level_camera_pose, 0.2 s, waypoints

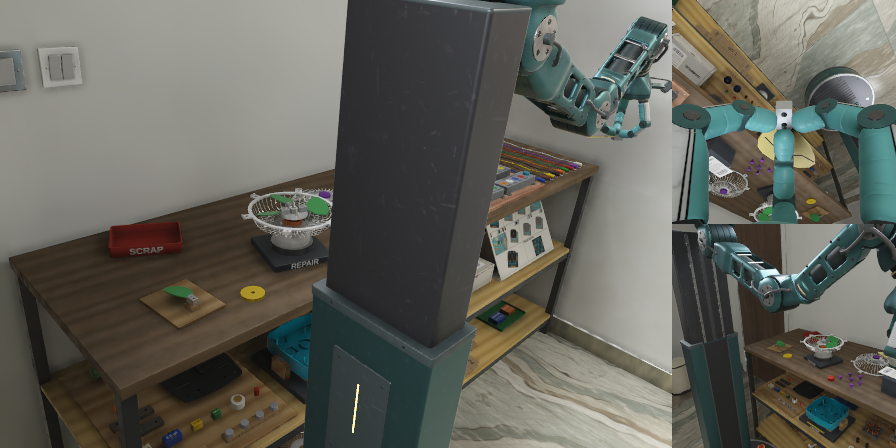R 683 351 1289, 0 100 0, -43 0 -90, 12, tips 0 -16 137, 14 8 136, -9 5 137. Base. Camera 1530, 3 44 90, 100 -7 0
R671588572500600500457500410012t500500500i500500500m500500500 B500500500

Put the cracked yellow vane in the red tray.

R671588572500600500457500410000t500508494i491495493m504498498 B450500500
